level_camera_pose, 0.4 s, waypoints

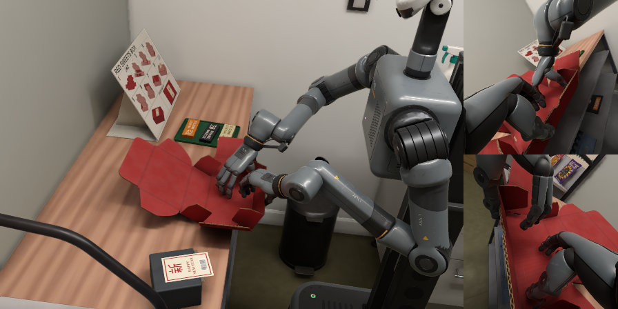R 77 914 1154, 0 100 0, -77 0 -64, 79, tips 16 1 124, 28 95 124, 6 97 123, -17 95 121. L 124 866 1065, -21 93 29, 70 35 -62, 38, tips 19 -11 124, 25 -65 124, 6 -67 124, -14 -67 121. Base. Camera 931, 3 56 82, 100 -6 0
R519728539500600500423500436079t500500500i500500500m500500500r500500500 L531716516479593529570535438038t500500500i500500500m500500500r500500500 B500500500

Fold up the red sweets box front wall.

R520733539502600501424502435078t501499500i500498500m500497501 L527719513490599514588515454018t498497500i500507500m500508500r501510500
